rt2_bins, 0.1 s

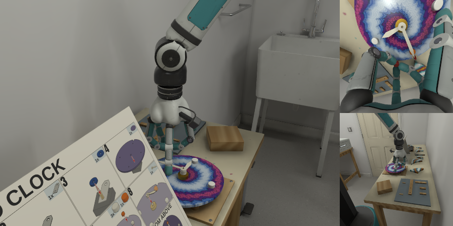R 548 291 80, 1 -1 -100, 98 20 1, 10, tips 0 -13 133, 106 -34 135, 8 10 133, -7 10 133, -108 -36 133. Base. Camera 192 906 524, 45 -78 -43, -86 -50 1

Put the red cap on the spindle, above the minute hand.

0 116 135 128 128 128 128 243 128 128 128 128 128 128 128 128 128 128 128 128 128 128 128 128 128 128
